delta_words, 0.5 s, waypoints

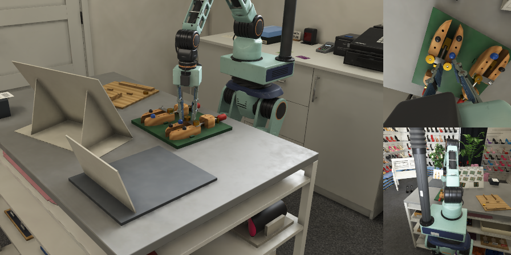R -10 566 1412, 0 100 1, -98 0 19, 32. Base. Camera 638, 0 40 92, 100 -1 0

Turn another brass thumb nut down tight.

R left 1 ccw 6 close 19 B500500500
